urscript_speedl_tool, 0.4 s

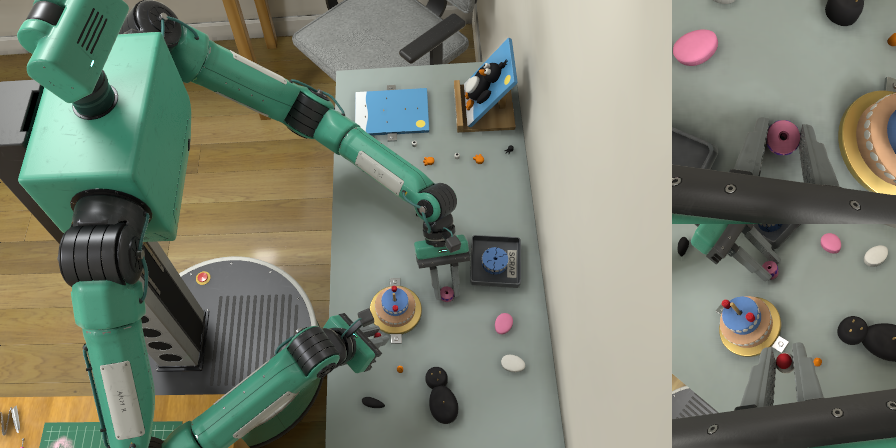R -73 1380 550, 51 75 42, 64 0 -77, 17. L 76 1498 694, 8 75 -66, -99 0 -12, 30. Base. Camera 1521, -10 86 51, 99 11 0

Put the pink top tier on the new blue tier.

speedl(in_tool([0.000, 0.000, 0.000, 0.00, 0.00, 0.00]), a=5) # right
rq_move(255) # right
speedl(in_tool([0.082, 0.002, -0.096, 0.00, 0.00, 0.00]), a=5) # left
rq_move(189) # left
set_base([0.000, 0.000, 0.000])
